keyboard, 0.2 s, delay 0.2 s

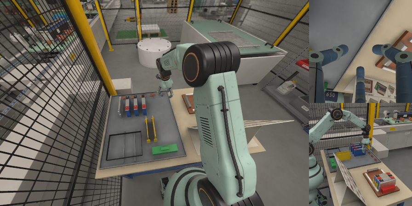R 92 554 543, 15 99 2, 98 -15 14, 52, tips 0 -34 146, 29 17 146, -29 17 146. Base. Camera 705, 0 77 64, 100 0 0

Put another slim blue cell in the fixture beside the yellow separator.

> a56 f9 s8 j3 x1
